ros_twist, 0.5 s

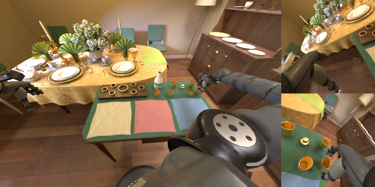R 259 -757 861, 0 0 -100, 63 -78 0, 64, tips 15 8 124, 24 87 126, 6 87 125, -10 40 66, -21 39 59. L 640 160 1023, 0 0 -100, -97 26 0, 96, tips 15 12 123, 21 -106 124, 4 -106 125, -13 -107 122, -28 -104 102. Base. Head -38 45. Camera 114 -50 1355, 56 -43 -71, -61 -79 0

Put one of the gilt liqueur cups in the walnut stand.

right_twist: {linear: {x: 0.000, y: -0.001, z: -0.025}, angular: {x: 0.00, y: 0.00, z: 0.00}}
right_gripper: {position: 0.058}
right_thumb: {thumb_x: 0.000, thumb_y: 0.008, thumb_z: 0.000}
right_index: {index_x: 0.000, index_y: -0.008, index_z: 0.000}
right_middle: {middle_x: 0.000, middle_y: -0.008, middle_z: 0.000}
right_ring: {ring_x: 0.000, ring_y: 0.000, ring_z: 0.000}
right_little: {little_x: 0.000, little_y: 0.000, little_z: 0.000}
left_twist: {linear: {x: 0.000, y: 0.000, z: 0.000}, angular: {x: 0.00, y: 0.00, z: 0.00}}
left_gripper: {position: 0.096}
left_thumb: {thumb_x: 0.000, thumb_y: 0.000, thumb_z: 0.000}
left_index: {index_x: 0.000, index_y: 0.000, index_z: 0.000}
left_middle: {middle_x: 0.000, middle_y: 0.000, middle_z: 0.000}
left_ring: {ring_x: 0.000, ring_y: 0.000, ring_z: 0.000}
left_little: {little_x: 0.000, little_y: 0.000, little_z: 0.000}
cmd_vel: {linear: {x: 0.000, y: 0.000}, angular: {z: 0.000}}
head: {pan: 0.00, tilt: 0.00}
